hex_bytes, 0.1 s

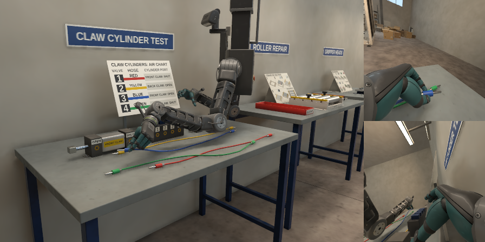R 43 243 1755, 11 41 -90, -71 -60 -36, 96, tips 15 -12 123, 21 106 124, 4 106 125, -13 107 122. L -203 342 1056, -64 69 -34, -44 3 90, 3, tips 15 -34 124, 16 -59 125, 7 -44 67, -10 -40 59. Base. Camera 413, 0 21 98, 100 -1 0

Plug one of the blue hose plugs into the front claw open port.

8008008008008008000008008008008008008008008008008008008008627F37D07678278B3FEE8008008008008008008017FF7EF800800800800800800
